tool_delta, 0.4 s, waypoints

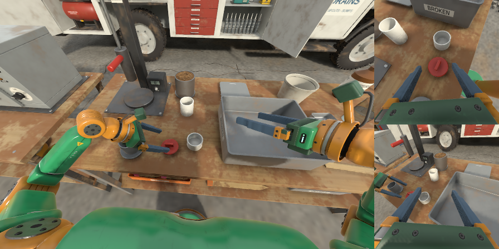R 181 262 225, -46 50 73, 88 24 40, 80. L -95 406 242, 57 78 27, 42 1 -91, 80. Camera 491, 0 79 61, 100 0 0

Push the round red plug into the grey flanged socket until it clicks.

R500500500 L488504548505500494471
